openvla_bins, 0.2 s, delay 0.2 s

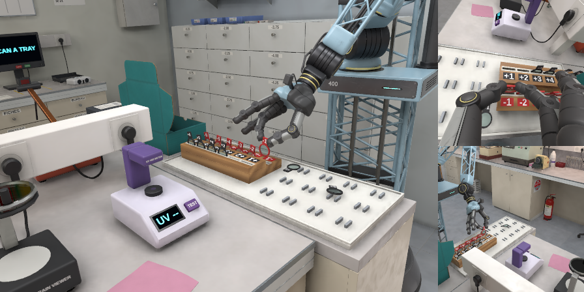R 133 -26 958, -61 78 -12, -65 -41 63, 13, tips 0 -20 175, 30 97 176, 0 17 177, -30 96 176. Camera 430, -5 -94 -35

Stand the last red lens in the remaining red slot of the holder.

128 130 129 129 127 129 0 128 128 128 128 128 128 128 128 128 128 128 128
